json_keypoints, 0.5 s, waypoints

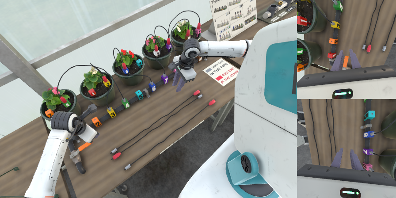R 504 -231 111, 15 13 -98, 96 -26 11, 30. L 563 240 140, 25 -10 -96, -94 -26 -22, 26. Base. Camera 133 165 813, 49 -28 -83, -63 -77 -12
{"right": {"points": [486.6, -246.7, 228.8, 480.0, -223.9, 108.5, 528.2, -237.2, 113.9]}, "left": {"points": [533.6, 251.9, 255.7, 541.8, 234.3, 135.1, 585.1, 246.3, 145.0]}, "base": [0.0, 0.0, 0.000]}

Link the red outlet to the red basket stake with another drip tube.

{"right": {"points": [447.3, -297.3, 185.8, 419.2, -336.0, 72.8, 469.4, -339.7, 72.9]}, "left": {"points": [481.9, 175.6, 185.8, 463.0, 218.1, 72.8, 508.9, 214.3, 73.1]}}
